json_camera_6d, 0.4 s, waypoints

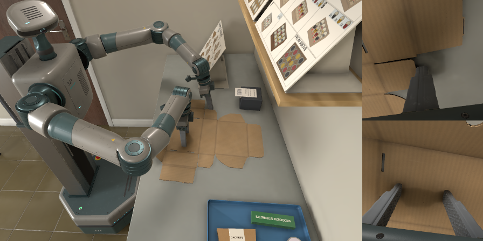R 20 83 1118, 7 72 69, 15 -69 71, 79. L 166 -73 1272, 28 73 62, 19 -68 71, 0. Base. Camera 845, -5 -72 -69
{"right": {"position": [0.020, 0.083, 1.118], "rotation": [-0.987, -0.051, 0.153, 0.146, -0.687, 0.712], "gripper": 0.079}, "left": {"position": [0.166, -0.073, 1.272], "rotation": [-0.942, 0.074, 0.329, 0.194, -0.678, 0.709], "gripper": 0.000}, "base": [0.000, 0.000, 0.000]}

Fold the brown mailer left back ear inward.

{"right": {"position": [0.019, 0.093, 1.126], "rotation": [-0.988, -0.046, 0.147, 0.138, -0.686, 0.714], "gripper": 0.079}, "left": {"position": [0.164, -0.077, 1.263], "rotation": [-0.959, 0.152, 0.240, 0.110, -0.581, 0.806], "gripper": 0.000}, "base": [0.000, 0.000, 0.001]}
